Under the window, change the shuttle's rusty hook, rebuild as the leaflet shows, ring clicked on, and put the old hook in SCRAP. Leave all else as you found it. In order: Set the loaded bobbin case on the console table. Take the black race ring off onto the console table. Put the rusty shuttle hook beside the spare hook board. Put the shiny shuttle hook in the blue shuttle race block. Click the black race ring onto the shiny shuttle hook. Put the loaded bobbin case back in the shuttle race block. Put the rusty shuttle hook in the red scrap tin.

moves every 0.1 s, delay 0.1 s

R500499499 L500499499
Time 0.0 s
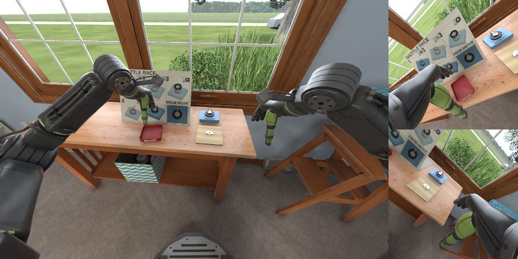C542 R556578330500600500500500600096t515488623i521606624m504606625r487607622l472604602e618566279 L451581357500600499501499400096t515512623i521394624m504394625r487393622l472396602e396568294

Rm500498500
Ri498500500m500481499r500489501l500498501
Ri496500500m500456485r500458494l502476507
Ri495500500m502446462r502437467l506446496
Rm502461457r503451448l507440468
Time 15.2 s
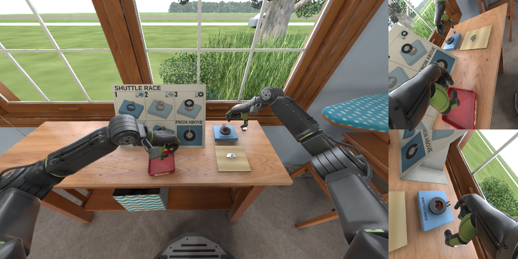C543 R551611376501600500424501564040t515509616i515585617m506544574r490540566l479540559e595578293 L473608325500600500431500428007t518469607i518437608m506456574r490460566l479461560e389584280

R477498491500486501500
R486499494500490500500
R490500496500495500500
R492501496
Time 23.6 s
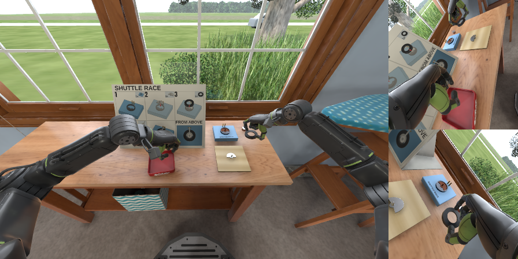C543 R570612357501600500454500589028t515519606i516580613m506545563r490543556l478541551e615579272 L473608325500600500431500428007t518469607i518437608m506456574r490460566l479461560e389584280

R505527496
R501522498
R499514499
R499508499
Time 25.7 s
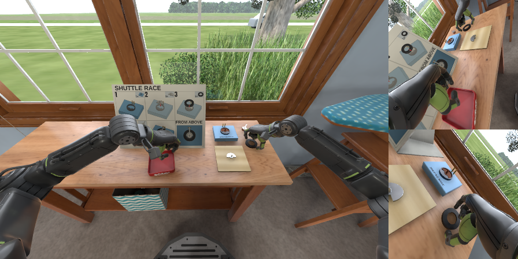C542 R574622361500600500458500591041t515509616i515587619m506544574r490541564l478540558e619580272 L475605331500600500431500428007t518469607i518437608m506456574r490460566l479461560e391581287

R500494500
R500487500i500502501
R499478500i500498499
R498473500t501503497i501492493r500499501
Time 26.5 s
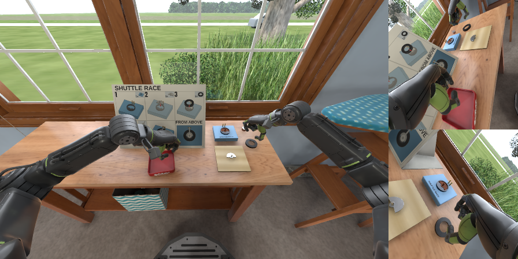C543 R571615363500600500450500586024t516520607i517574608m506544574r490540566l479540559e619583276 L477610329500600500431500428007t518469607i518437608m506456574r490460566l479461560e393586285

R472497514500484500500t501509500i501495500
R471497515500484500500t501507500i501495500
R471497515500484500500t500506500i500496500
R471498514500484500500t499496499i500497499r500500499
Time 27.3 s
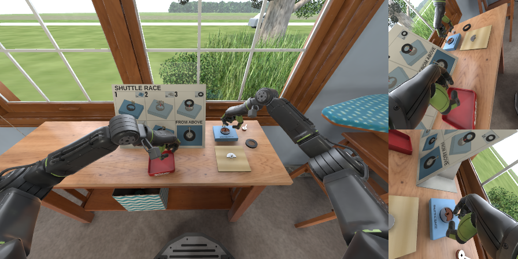C543 R543611371500600500415500553009t517530607i518563608m506543574r490541566l479540559e594580293 L473608325500600500431500428007t518469607i518437608m506456574r490460566l479461560e389584280

R492502504501496500500t501503498i501495498m500500498r500500498l500500499
R495504502t500501499i500499499m500500501r500499500l500499500
R498504500t500501501i500501501m500500501
R499503499r500500501
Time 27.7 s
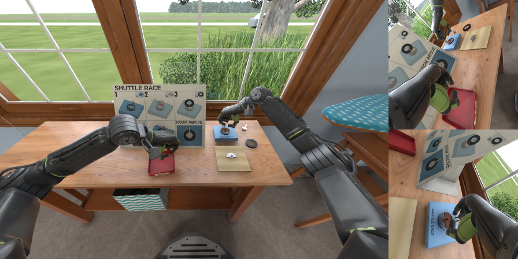C543 R540612373500600500412500548005t518532605i518561607m506543574r490540566l479539559e589579296 L473608325500600500431500428007t518469607i518437608m506456574r490460566l479461560e389584280

hold
hold
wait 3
R500506499
R499512499
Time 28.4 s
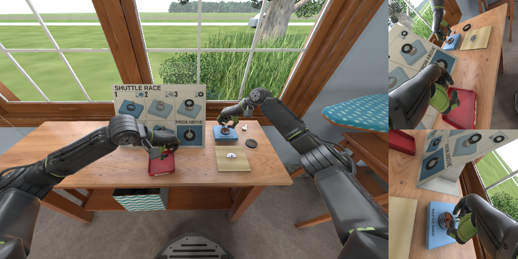C543 R540613373500600500412500548006t517532607i518562608m506543574r490540566l479539559e589580296 L473608325500600500431500428007t518469607i518437608m506456574r490460566l479461560e389584280

R499511499
R500506499
R500504499
hold
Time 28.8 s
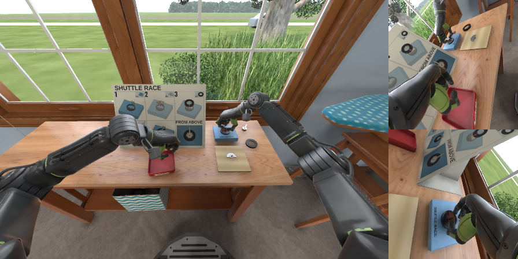C543 R540618373500600500412500548006t517532607i518562608m506543574r490540566l479539559e589582295 L473608325500600500431500428007t518469607i518437608m506456574r490460566l479461560e389584280

R500500499
Rt500505500i500495500
hold
Ri501495500
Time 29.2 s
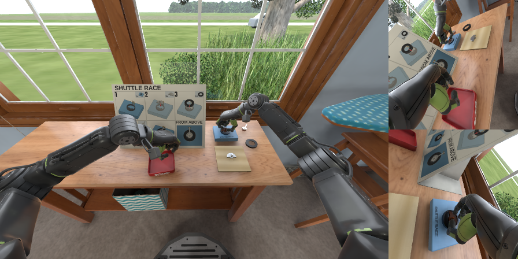C543 R540618373500600500412500548004t517533607i518561608m506543574r490540566l479539559e589582295 L473608325500600500431500428007t518469607i518437608m506456574r490460566l479461560e389584280

Rt500497500i501494500
hold
Rt500498499i500499499
Rt500504498i500498498m500500499r500500499
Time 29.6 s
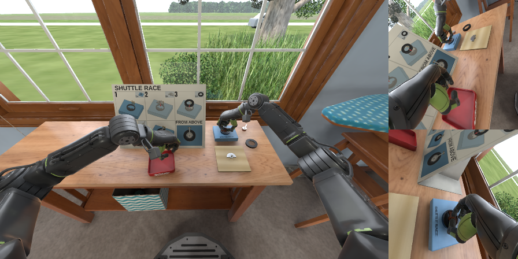C543 R540618373500600500412500548000t517533607i519554609m506543574r490540566l479539559e589582295 L473608325500600500431500428007t518469607i518437608m506456574r490460566l479461560e389584280

Rt501507497i501496497m500500497r500500497l501501498
Rt501507497i501494497
Rt501505498m500500497r500500497l501500497
Rm500500497r500500497l500500498
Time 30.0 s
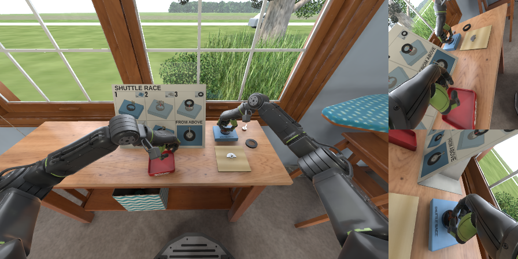C543 R540618373500600500412500548000t518536605i519553607m506543572r490540564l479539558e589582295 L473608325500600500431500428007t518469607i518437608m506456574r490460566l479461560e389584280

Rt501505498m500500497r500500497l500500498
Rm500500497r500500497l500500498
R500498499m500500497r500500497l500501498
R500496499
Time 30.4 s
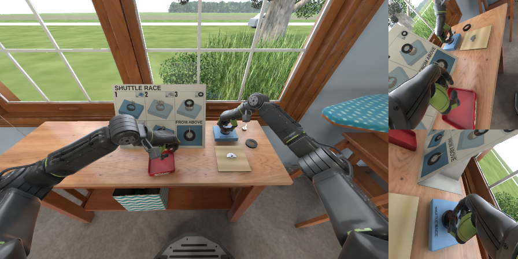C543 R540618373500600500412500548000t518536606i519553607m506544568r490540561l479539555e589582295 L473608325500600500431500428007t518469607i518437608m506456574r490460566l479461560e389584280

R500493499m500500497r500501497l500501498
R500489499
R499486498e502491503
R497483494m500501498r499501499l500501499
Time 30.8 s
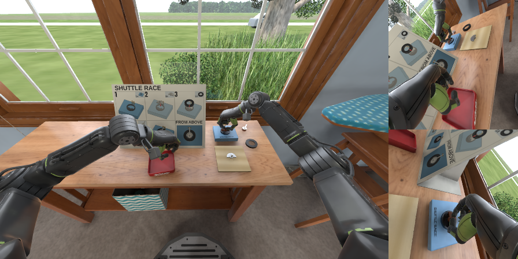C543 R540616373500600500412500548000t518536606i519553607m507544565r490541557l478541552e589581296 L473608325500600500431500428007t518469607i518437608m506456574r490460566l479461560e389584280

R493483487
R485490472499501500500
R477496459t500505498r500502499
R473499453
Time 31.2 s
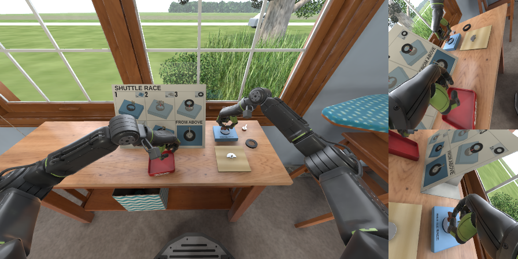C543 R536610366500600500413500549000t518536606i519553607m507545563r490542556l478542551e593580294 L473608325500600500431500428007t518469607i518437608m506456574r490460566l479461560e389584280

R472500452
R473501453
R473500453
R472500452
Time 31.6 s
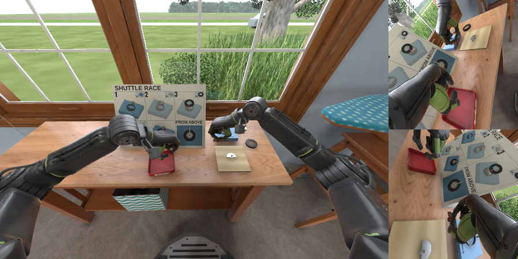C543 R524611346501600500413501549000t517536606i519553607m507545563r490543556l478542551e598585288 L473608325500600500431500428007t517469607i518437608m506456574r490460566l479461560e389584280

R474502454
R478511461
R483521470
R491525484500499501500
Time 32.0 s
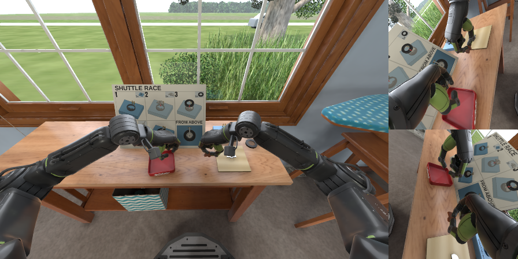C543 R513613327501600500413501549000t517536606i519553607m507545563r490543556l478542551e598589286 L473608325500600500431500428007t518469607i518437608m506456574r490460566l479461560e389584280

R497523494
R500517499
R501511499
R500505499
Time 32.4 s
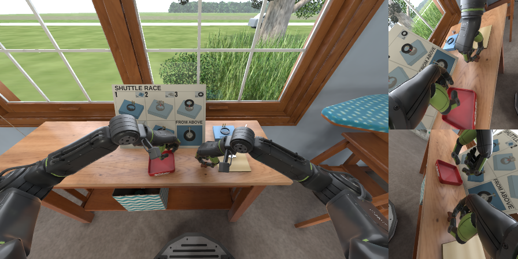C543 R511623323500600500413500549000t517536606i519553607m507545563r490543556l478542551e598594282 L473608325500600500431500428007t517469607i518437608m506456574r490460566l479461560e389584281

R500502500
hold
Rt501504499i501495498
R500499499t500501499i500498499
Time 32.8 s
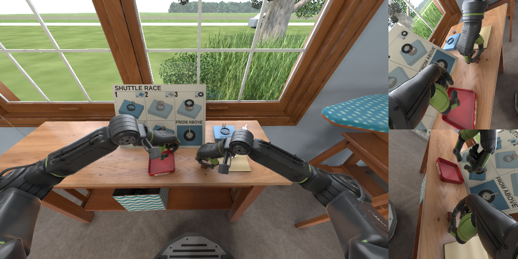C543 R511625323500600500413500549000t517536606i519553607m507545563r490543556l478542551e598595282 L473608325500600500431500428007t518469607i518437608m506456574r490460566l479461560e390584281

Rt500499500i500501500
Rt500497500i500503500
Rt500495500i499505500
Rt500494501i499509499m500499505r500498504l501498502
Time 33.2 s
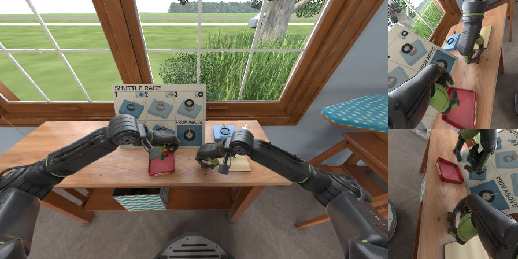C543 R511625323500600500413500549000t517534606i519554608m507545563r490543556l478542551e598595282 L473608325500600500431500428007t518469607i518437608m506456574r490460566l479461560e390584281

Rt500498500i499507500m500498507l500499503
Rt501501500m500499507r500498507l500498506
Rm500500506r500500504
Rr500500504l500500503
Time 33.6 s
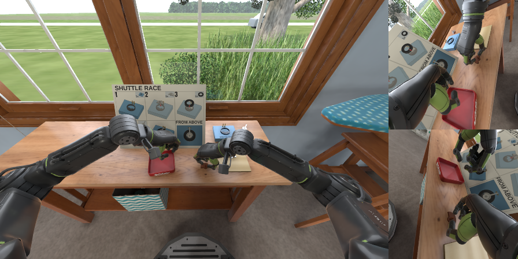C543 R511625323500600500413500549007t517530606i518562608m507543569r490541561l478540555e598595282 L473608325500600500431500428007t518469607i518437608m506456574r490460566l479461560e390584281

Rl501500502
Rm500500502r500500502
Rr500500502
R500498499l500500501
R500494499r500499501e501494503
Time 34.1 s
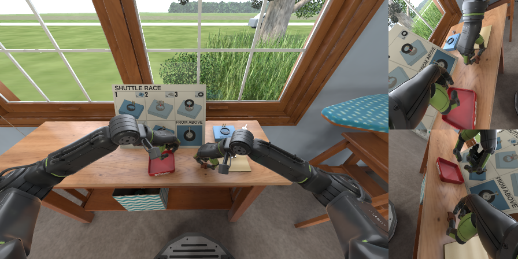C543 R511625323500600500413500549006t518531606i518563608m507543574r490541565l479539559e598595282 L473608325500600500431500428007t518469607i518437608m506456574r490460566l479461560e390584281

R501488499
R503482500
R508478502
R520481508500502500500
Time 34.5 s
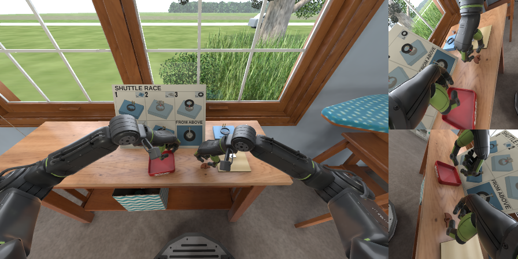C543 R511619324500600500413500549006t518532606i518563608m507543574r490540566l478539560e599592283 L473608325500600500431500428007t517469607i518437608m506456574r490460566l479461560e390584280

R532486514500504500500
R539490516500505500500
R540492516500504500500
R540492516500504500500
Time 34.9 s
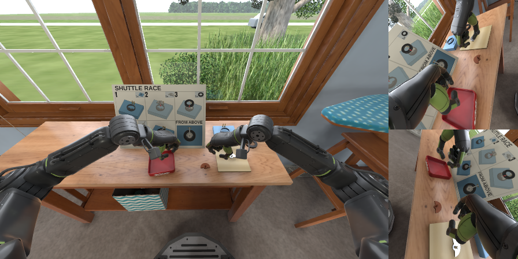C543 R525614329500600500416500554006t518532606i518563608m507543574r490540566l478539560e606587280 L473608325500600500431500428007t517469607i518437608m506456574r490460566l479461560e389584280

R538493516500504500500
R530500512500503499500
R519507507500502499500
R509508503500501500500
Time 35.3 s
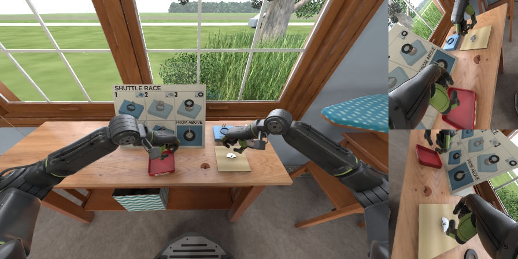C543 R540613336500600500418500558006t518532606i518563608m507543574r490540566l478539560e613583274 L473608325500600500431500428007t517469607i518437608m506456574r490460566l479461560e389584280

R503507501
R500505499
R499503499
hold
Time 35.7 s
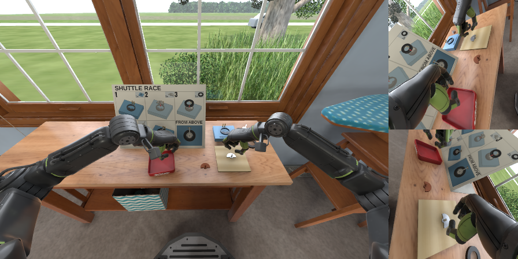C543 R541616336500600500419500558006t518532606i518563608m507543574r490540566l478539560e614584272 L473608325500600500431500428007t518469607i518437608m506456574r490460566l479461560e389584280

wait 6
R499499499
hold
hold
hold
R499507496
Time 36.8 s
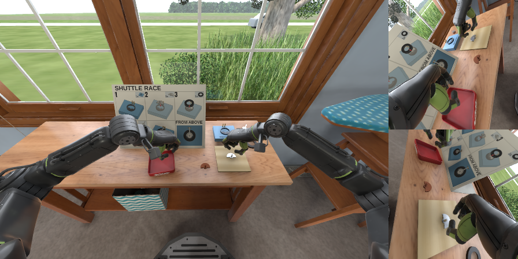C543 R541617336500600500419500558006t518532606i518563608m507543574r490540566l478539560e613584272 L473608325500600500431500428007t518469607i518437608m506456574r490460566l479461560e389584280

R499515494500499500500
R499514495
R500509498
R500505499
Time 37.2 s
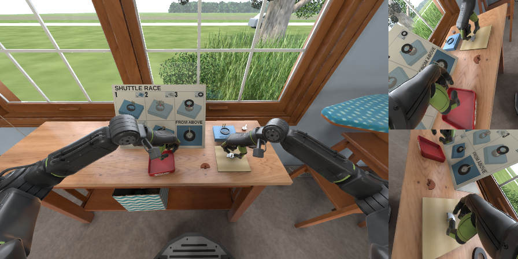C543 R541622335500600499418500557006t518532606i518563608m507543574r490540566l478539560e614586271 L473608325500600500431500428007t518469607i518437608m506456574r490460566l479461560e389584281

hold
R499500499
Rt500505500i501495500
hold
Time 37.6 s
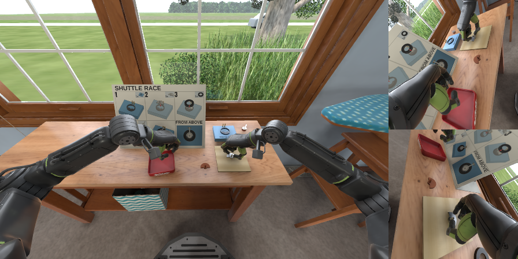C543 R541623335500600499418500557006t518532606i518563608m507543574r490540566l478539560e614586270 L473608325500600500431500428007t518469607i518437608m506456574r490460566l479461560e389584281

Ri501495500
Ri500495500
Ri500495500
Rt499501500i500495500
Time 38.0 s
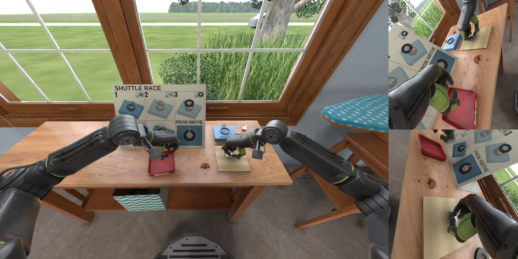C543 R541623335500600499418500557000t518536606i519556608m507543574r490540566l478539560e614586270 L473608325500600500431500428007t518469607i518437608m506456574r490460566l479461560e389584281

Rt500499499i500499499
Rt500501498i500498498m500500498r500501498l501500498
Rt501502498i501498498m500500497r500500497
Rt501504499i501496499m500500497r500500497l501500497
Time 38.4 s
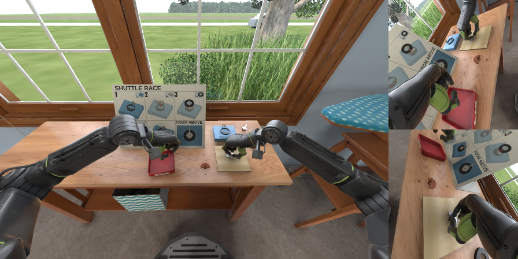C543 R541623335500600500418500557000t518536605i519554607m507543573r490540565l479539559e614586270 L473608325500600500431500428007t518469607i518437608m506456574r490460566l479461560e389584280

Rm500500497r500500497
Rm500500497r500500497l500500498
Rm500500497r500500497l500500498
R500499499t500502500i500498499m500500497l500500498
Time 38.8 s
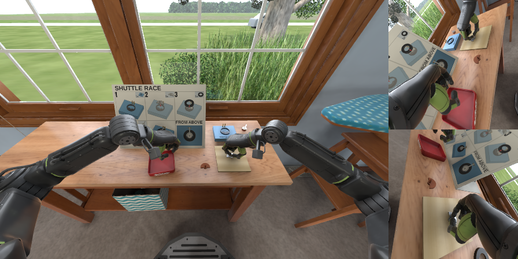C543 R541623335500600500418500557000t518537606i519553608m507543569r490540561l479539556e614586270 L473608325500600500431500428007t518469607i518437608m506456574r490460566l479461560e389584281

R500496499m500501498r500501499l500501499
R500491499t500502499
R500485499t500503499
R500480501
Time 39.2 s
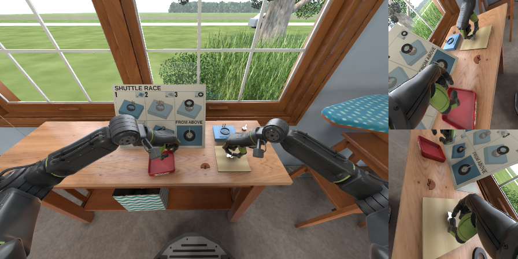C543 R541621335500600499418500557000t518537606i519553608m507544567r490541560l479540554e614586271 L473608325500600500431500428007t517469607i518437608m506456574r490460566l479461560e389584280

R499474507
R499472515499500500500
R499481529497500500500
R498492541495500500500
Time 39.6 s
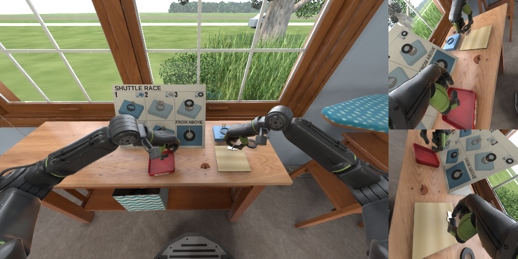C543 R541610340500600498418501557000t518537606i519553608m507544567r490541560l479540554e612583275 L473608325500600500431500428007t518469607i518437608m506456574r490460566l479461560e389584281

R497498545495499499500i500497499m500500501
R498498546496499499500i500497498
R498498546496500500500i501496498
R499499544496500500500t501504498i501496497m500500499r500501499l500500499
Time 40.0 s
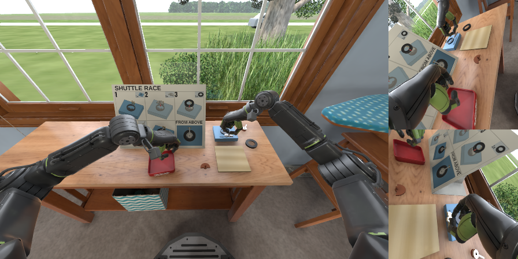C543 R540609359500600490417506556000t518537607i519553608m507544568r490541560l479540554e599581289 L473608325500600500431500428007t517469607i518437608m506456574r490460566l479461560e389584280

R499503535497500499500i501495497m500500498r500501498
R499508522499500499500t501505497m500500497l500501498
R500509511t500505497r499501498
R501508503m500501498r499501498l500501498
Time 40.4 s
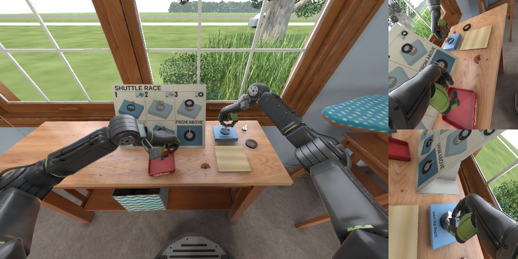C543 R540612373500599485417509556000t518537607i519553608m507544565r490542558l478541553e586576299 L473608325500600500431500428007t517469607i518437608m506456574r490460566l479461560e390584280

R500506500i501496498
R500503499t500503498i500497498l501500500
Rm500499502r500500502l501499502
Rm500499503r500499503
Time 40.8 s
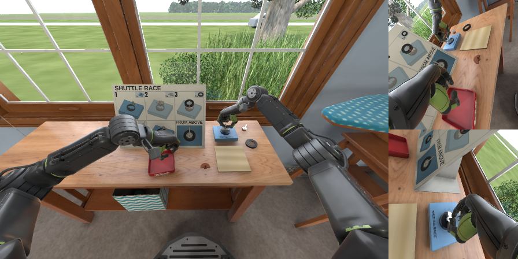C543 R539614373500599486417508556000t518537606i519553608m507545564r490542557l478541552e584577299 L473608325500600500431500428007t518469607i518437608m506456574r490460566l479461560e389584280

Rt500503499l500499502
hold
hold
R500499499504498496500m500500501r500500501l501500501
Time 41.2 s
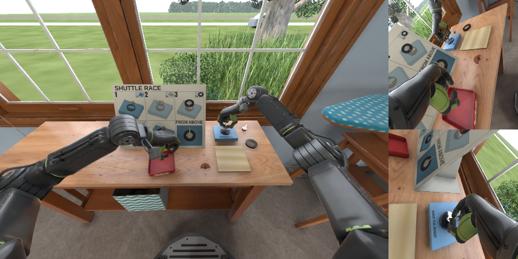C543 R540614373500599486417508556000t518537607i519553608m507544566r490541560l478540554e585577299 L473608325500600500431500428007t518469607i518437608m506456574r490460566l479461560e389584280

R499500498508497493500
R499500498510497492500
R500500498509497492500
R499501498506498495500e506498498
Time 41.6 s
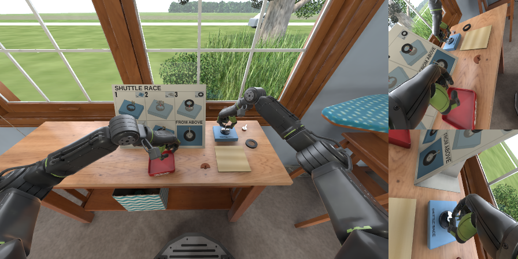C543 R540615373511599498416510554000t518537607i519553608m507544567r490542560l479540555e587578298 L473608325500600500431500428007t518469607i518437608m506456574r490460566l479461560e389584280

R499502499502499498500
R501501501
R500501500
R500501499503500500500
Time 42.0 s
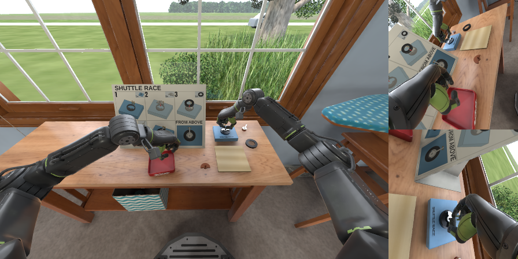C543 R540616374514599501416512553000t518537607i519553608m507544567r490542560l479540555e588577297 L473608325500600500431500428007t517469607i518437608m506456574r490460566l479461560e389584280

R500501498506500500500
R500501498509500500500
R500501497511500501500
R501502497511500501500
